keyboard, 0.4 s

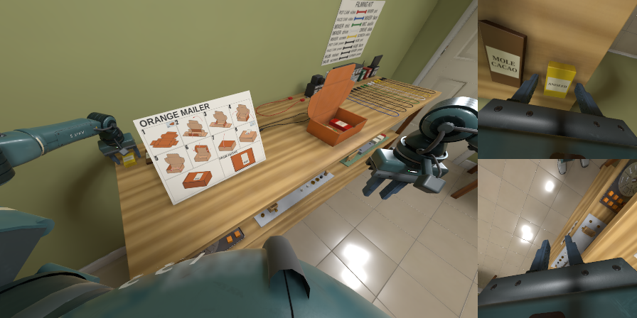R 352 345 234, 0 100 -1, -97 1 24, 30. L -488 487 508, -14 97 19, -84 -2 -54, 72. Base. Head 12 44. Camera 508, 0 70 72, 100 0 0

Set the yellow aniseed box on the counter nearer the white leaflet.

L> f1 x36
